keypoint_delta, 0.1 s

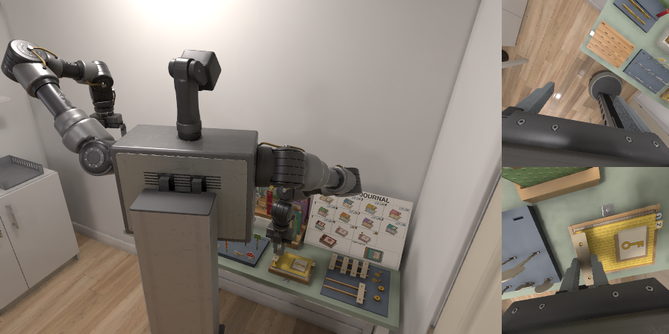R 145 926 1047, 0 100 0, 91 0 -41, 21. L -557 506 1193, 0 100 0, 100 0 -8, 110. Base. Camera 1797, 1 45 89, 100 -3 0

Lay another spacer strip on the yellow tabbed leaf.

R500510500505499498495499503 L500500500 B500500500
